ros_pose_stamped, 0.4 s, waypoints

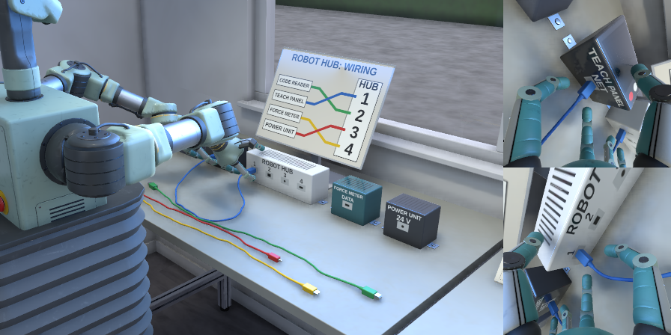R 709 97 59, 71 -3 -71, -71 3 -71, 86, tips 0 -77 146, 33 19 147, -33 19 147. L 714 277 58, 72 -4 -69, 69 -2 72, 87, tips 0 78 146, 33 -19 147, -33 -19 147. Base. Camera -387 -1049 692, 65 67 -37, 72 -70 0
right_pose: {position: {x: 0.7091, y: 0.0970, z: 0.0588}, orientation: {x: -0.640, y: 0.666, z: -0.276, w: 0.266}}
right_gripper: {position: 0.0856}
right_thumb: {thumb_x: 0.0000, thumb_y: -0.0770, thumb_z: 0.1457}
right_index: {index_x: 0.0328, index_y: 0.0190, index_z: 0.1467}
right_middle: {middle_x: -0.0325, middle_y: 0.0185, middle_z: 0.1468}
left_pose: {position: {x: 0.7143, y: 0.2773, z: 0.0582}, orientation: {x: 0.662, y: 0.639, z: 0.267, w: 0.288}}
left_gripper: {position: 0.0865}
left_thumb: {thumb_x: 0.0000, thumb_y: 0.0777, thumb_z: 0.1456}
left_index: {index_x: 0.0332, index_y: -0.0191, index_z: 0.1468}
left_middle: {middle_x: -0.0327, middle_y: -0.0190, middle_z: 0.1467}
base: {forward: 0.0000, left: 0.0000, turn_left: 0.000}

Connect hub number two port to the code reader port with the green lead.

right_pose: {position: {x: 0.6516, y: 0.0064, z: 0.0944}, orientation: {x: -0.509, y: 0.768, z: -0.325, w: 0.215}}
right_gripper: {position: 0.0707}
right_thumb: {thumb_x: 0.0000, thumb_y: -0.0459, thumb_z: 0.1470}
right_index: {index_x: 0.0358, index_y: 0.0209, index_z: 0.1464}
right_middle: {middle_x: -0.0354, middle_y: 0.0202, middle_z: 0.1466}
left_pose: {position: {x: 0.6668, y: 0.2739, z: 0.0897}, orientation: {x: 0.558, y: 0.730, z: 0.310, w: 0.244}}
left_gripper: {position: 0.0719}
left_thumb: {thumb_x: 0.0000, thumb_y: 0.0472, thumb_z: 0.1468}
left_index: {index_x: 0.0362, index_y: -0.0211, index_z: 0.1466}
left_middle: {middle_x: -0.0358, middle_y: -0.0206, middle_z: 0.1465}
base: {forward: -0.0001, left: 0.0000, turn_left: 0.000}
